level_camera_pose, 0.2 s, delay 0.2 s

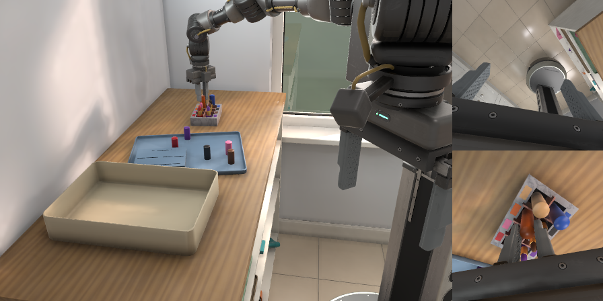R -112 574 1582, 0 100 0, 78 0 62, 21. L 162 259 369, 0 100 0, -43 0 90, 110. Base. Camera 1519, -1 46 89, 100 3 0
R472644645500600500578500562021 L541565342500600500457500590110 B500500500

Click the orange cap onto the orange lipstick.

R472644646500600500578500562000 L540565342
